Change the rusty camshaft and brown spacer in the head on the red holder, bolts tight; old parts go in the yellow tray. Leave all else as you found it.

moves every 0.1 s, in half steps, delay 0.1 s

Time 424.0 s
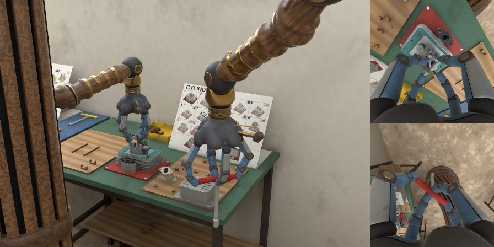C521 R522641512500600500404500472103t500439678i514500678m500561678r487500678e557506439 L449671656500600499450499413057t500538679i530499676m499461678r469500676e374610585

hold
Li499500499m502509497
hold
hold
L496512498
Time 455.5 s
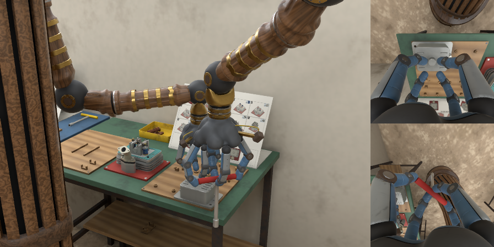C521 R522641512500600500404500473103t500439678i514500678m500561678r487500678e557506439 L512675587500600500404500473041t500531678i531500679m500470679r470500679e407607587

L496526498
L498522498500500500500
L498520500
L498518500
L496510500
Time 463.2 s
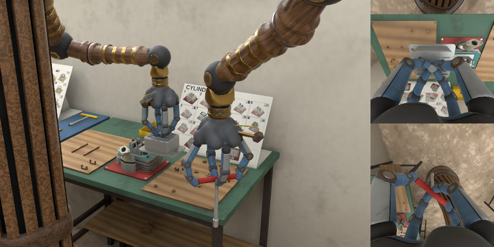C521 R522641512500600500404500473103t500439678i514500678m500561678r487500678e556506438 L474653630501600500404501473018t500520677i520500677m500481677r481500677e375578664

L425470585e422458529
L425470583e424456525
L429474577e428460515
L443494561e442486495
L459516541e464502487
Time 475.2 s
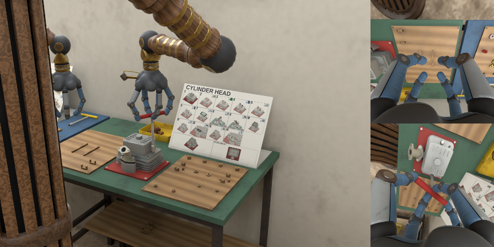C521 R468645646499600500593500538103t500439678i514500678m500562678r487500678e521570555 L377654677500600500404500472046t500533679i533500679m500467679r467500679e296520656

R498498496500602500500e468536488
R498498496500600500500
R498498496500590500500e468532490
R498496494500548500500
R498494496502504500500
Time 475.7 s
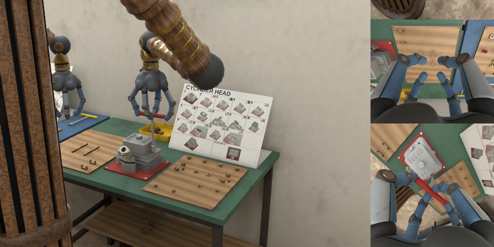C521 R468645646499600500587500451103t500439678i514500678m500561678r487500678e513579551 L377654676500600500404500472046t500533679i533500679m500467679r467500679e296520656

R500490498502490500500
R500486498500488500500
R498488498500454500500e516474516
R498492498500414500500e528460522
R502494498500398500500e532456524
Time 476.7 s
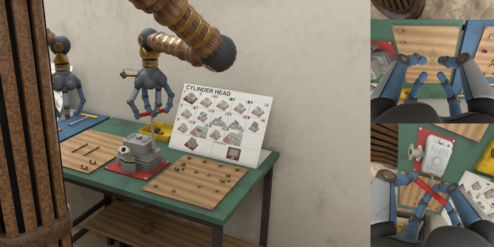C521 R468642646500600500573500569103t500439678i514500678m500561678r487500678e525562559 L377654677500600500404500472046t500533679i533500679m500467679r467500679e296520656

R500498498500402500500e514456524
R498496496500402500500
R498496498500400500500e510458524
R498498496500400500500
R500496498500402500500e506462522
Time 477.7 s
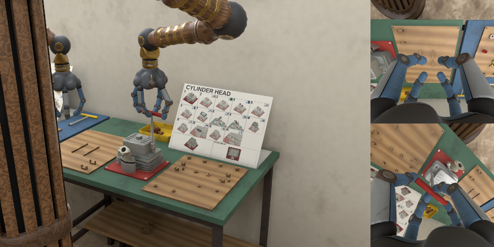C521 R467642646500600501411500546103t500439678i514500678m500561678r487500678e532542569 L377654676500600500404500472046t500533679i533500679m500467679r467500679e296520656

R500496496500406500500
R500496496500406500500e496472518
R500498496500406500500
R500496496500406500500e494472518
R500496496500406500500
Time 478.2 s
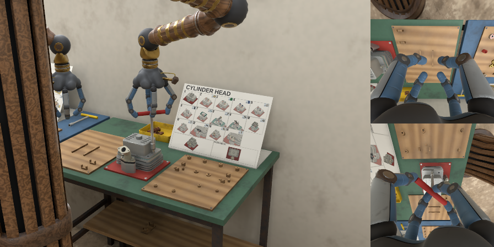C521 R467643646500600500410500457103t500439678i514500678m500561678r487500678e532534572 L377654676500600500404500472046t500533679i533500679m500467679r467500679e296520656

R500496496500406500500e494474516
R500498496500406500500
R500496496502406500500e494478514
R500498496502406500500
R502498496500420500500
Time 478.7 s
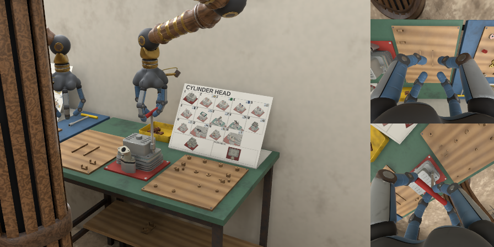C521 R467642646500600500479500402103t500439678i514500678m500561678r487500678e531527576 L377654677500600500404500472046t500533679i533500679m500467679r467500679e296520656

R502500496500458500500e494492508
R500504496
R500508496
R500508496
R500506496500500500500
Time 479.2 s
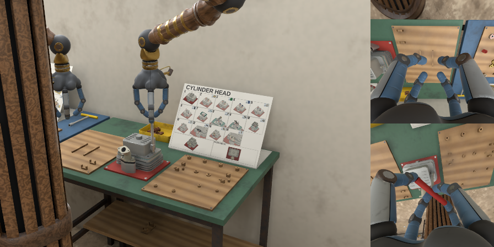C521 R468644646500600500507500400103t500439678i514500678m500561678r487500678e531527576 L377654676500600500404500472046t500533679i533500679m500467679r467500679e296520656

hold
hold
R502498496
R502492496
R500492496
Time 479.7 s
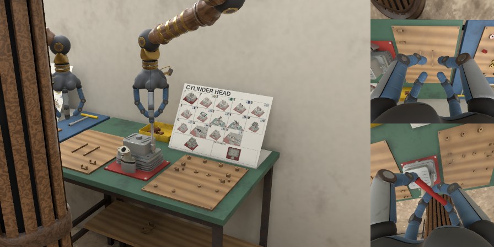C521 R468643646500600500507500400103t500439678i514500678m500561678r487500678e531527576 L377654677500600500404500472046t500533679i533500679m500467679r467500679e296520656

R500494496
hold
hold
hold
hold
hold
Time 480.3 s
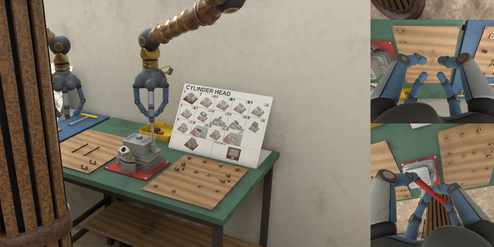C521 R468643646500600500507500400103t500439678i514500678m500561678r487500678e531526576 L377654677500600500404500472046t500533679i533500679m500467679r467500679e296520656

R498500496
R498504496
R498508496
hold
hold
hold
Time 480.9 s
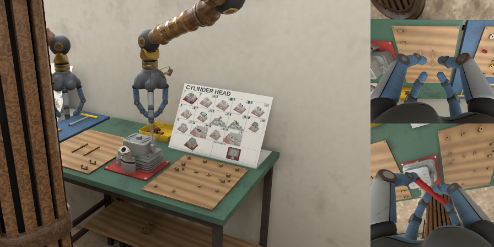C521 R467644646500600500507500400103t500439678i514500678m500561678r487500678e531527576 L377654676500600500404500472046t500533679i533500679m500467679r467500679e296520656

R502498498t499530491i467500475r535500474
R502490496
hold
R498494496
R498498496500498500500
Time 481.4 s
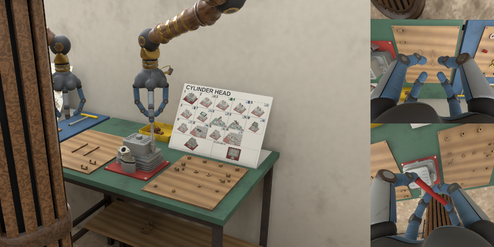C521 R468643646500600500507500400103t500439678i514500678m500561678r487500678e531527576 L377654677500600500404500472046t500533679i533500679m500467679r467500679e296520656

hold
hold
hold
hold
R502500498
R502504498
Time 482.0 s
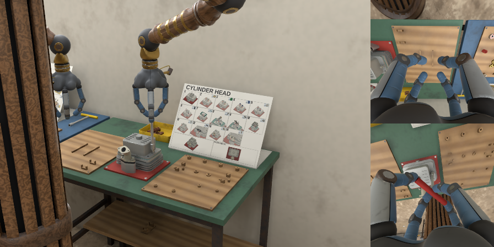C521 R468643646500600500508500400103t500439678i514500678m500561678r487500678e531527576 L377654677500600500404500472046t500533679i533500679m500467679r467500679e296520656

R500508496
hold
hold
hold
R500498498500540500500e494504504
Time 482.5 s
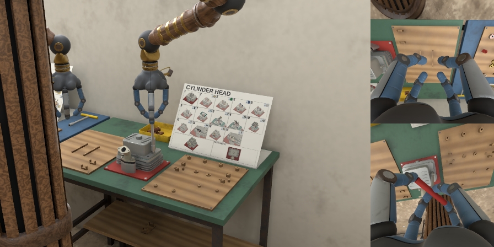C521 R468644646500600500508500400103t500439678i514500678m500561678r487500678e531528576 L377654676500600500404500472046t500533679i533500679m500467679r467500679e296520656

R498498498500580500500
R498498498500594500500
R500498498500596498500e496524494
R500498498500596500500
R500498498502596500500e496522494
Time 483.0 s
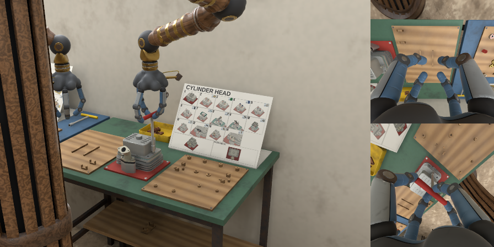C521 R468644646500600500429500429103t500439678i515500678m500561678r487500678e531533574 L377654676500600500404500472046t500533679i533500679m500467679r467500679e296520656

R500498498500596500500
R500498498500596500500
R502498498500596500500e496528490
R502498498500596500500
R502498498500596500500e494528490
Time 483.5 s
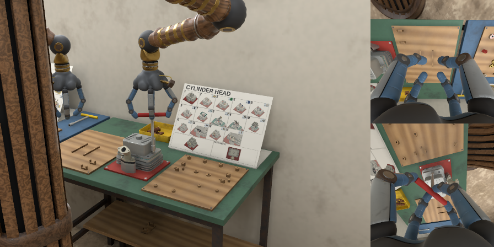C521 R468645647500600500401500514103t500439678i515500678m500561678r487500678e531541570 L377654676500600500404500472046t500533679i533500679m500467679r467500679e296520656

R502498496502596500500
R500498496502596500500e494530488
R500498496500596500500
R502498496500596500500e490534486
R502498496502596500500
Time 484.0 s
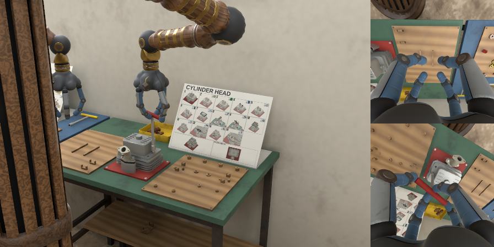C521 R468645646500600500453501588103t500439678i515500678m500561678r487500678e530550565 L377654676500600500404500472046t500533679i533500679m500467679r467500679e296520656

R500498496502596500500e488534486
R500498494502596500500
R500498496502598500500e484538484
R500498496502600500500
R500498496502602500500e480538484
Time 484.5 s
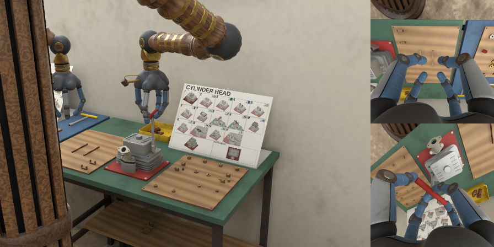C521 R469645646500600500544500590103t500439678i515500678m500561678r487500678e526561560 L377654676500600500404500472046t500533679i533500679m500467679r467500679e296520656

R500498494502602500500
R500498494502600498500e476538484
R498498494500600498500
R498498496500600500500e470538486
R498498496502600498500
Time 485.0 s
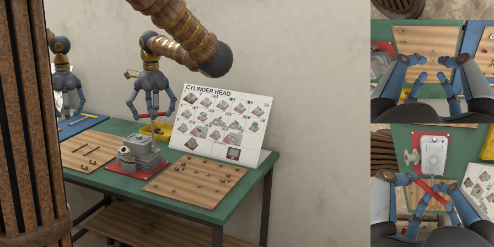C521 R468645646499600499599501513103t500439678i515500678m500561678r487500678e520572554 L377654676500600500404500472046t500533679i533500679m500467679r467500679e296520656

R498498496502602498500e466538487
R498498496502600498500
R498498496500558498500
R498496496500508498500
R500490496502490498500e508486510
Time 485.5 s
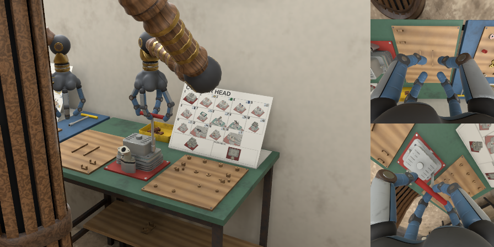C521 R468645646500600500588500452103t500439678i515500678m500561678r487500678e513579551 L377654676500600500404500472046t500533679i533500679m500467679r467500679e296520656

R502486496500488500500
R502488498500458500500
R500492498500418500500e526466522
R502494496500398500500e534454525
R502496498500396500500
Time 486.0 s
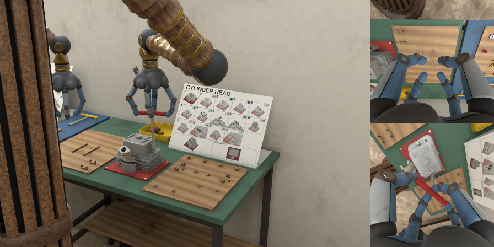C521 R468643646501600500600499505103t500439678i515500678m500561678r487500678e519572554 L377654676500600500404500472046t500533679i533500679m500467679r467500679e296520656

R502496498500398500500e526454526
R502496498498400500500
R502496498498400500500e522456526
R500498498498400502500
R500496500500402502500e516456524
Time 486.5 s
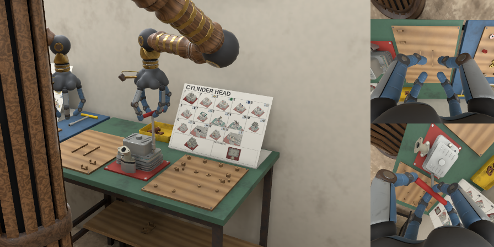C521 R469643646501600500552500586103t500439678i515500678m500561678r487500678e526561560 L377654676500600500404500472046t500533679i533500679m500467679r467500679e296520656

R500496500500402500500
R500496498500400500500e510458524
R498498498498400500500
R498496498498402500500t499530491m500459487e506462522
R498496498500402500500
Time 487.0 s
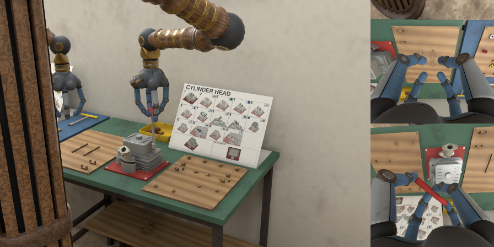C521 R468643646501600500460500591103t500439678i515500678m500561678r487500678e530549565 L377654676500600500404500472046t500533679i533500679m500467679r467500679e296520656

R498496498500402500500e502464522
R498498498498404500500
R500496498498404500500e500466520
R498496496500404502500
R498496496500406502500e498470518
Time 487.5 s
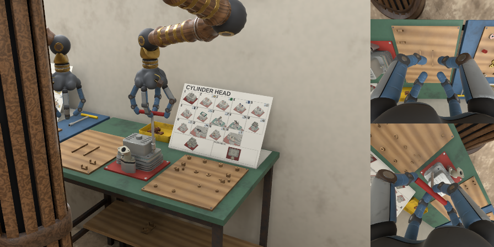C521 R468643647500600500402500521103t500439678i514500678m500561678r487500678e531541570 L377654677500600500404500472046t500533679i533500679m500467679r467500679e296520656

R498498496500406500500
R498496496500406500500e494472518
R498496494500406500500
R500496496500406500500e496476514
R500498494500406500500
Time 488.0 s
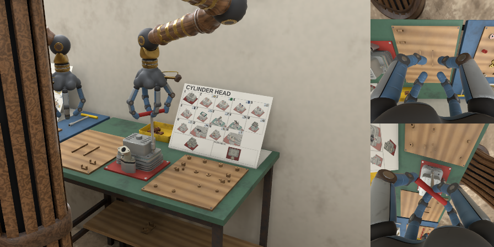C521 R468643646500600500424500436103t500439678i514500678m500561678r487500678e531533573 L377654676500600500404500472046t500533679i533500679m500467679r467500679e296520656

R500498496500406500500e494478514
R500498496500406500500
R500496496500406500500e494476514
R500498494500418500500
R500500496500454500500
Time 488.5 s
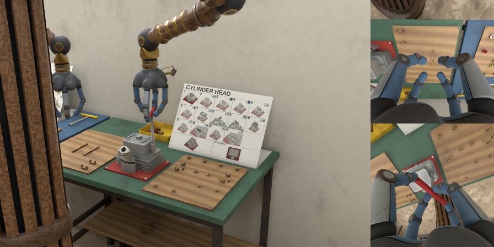C521 R468643646500600500501500400103t500439678i514500678m500561678r487500678e531527576 L377654677500600500404500472046t500533679i533500679m500467679r467500679e296520656

R500502496
R500506496
R500508496
R500504496
hold
